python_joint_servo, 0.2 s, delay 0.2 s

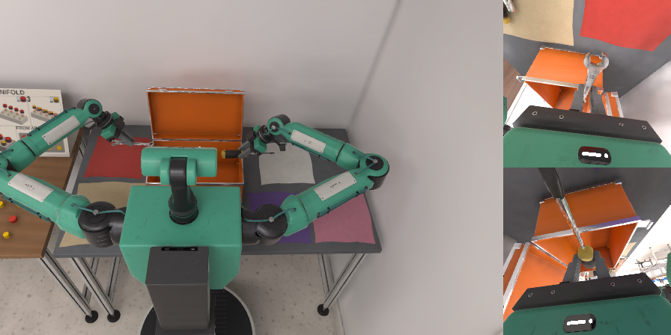R joints 107 65 -104 121 -58 56 -42, 484 -184 214, 2 63 -78, -100 2 -1, 27. L joints 91 66 -86 106 119 -73 125, 547 265 198, -1 -57 -82, 100 -3 0, 13. Torso joints 640. Base. Camera -514 -97 1329, 63 -9 -77, -4 -100 8
right.servo_j([1.876, 1.141, -1.821, 2.115, -1.020, 0.983, -0.740])
right.gripper.move(0.027)
left.servo_j([1.583, 1.151, -1.505, 1.851, 2.083, -1.266, 2.187])
left.gripper.move(0.013)
torso.move(0.640)
base.move(0.000, 0.000, 0.000)

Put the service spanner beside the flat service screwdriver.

right.servo_j([1.892, 1.108, -1.816, 2.173, -1.061, 0.955, -0.638])
right.gripper.move(0.000)
left.servo_j([1.587, 1.166, -1.498, 1.900, 2.083, -1.255, 2.232])
left.gripper.move(0.000)
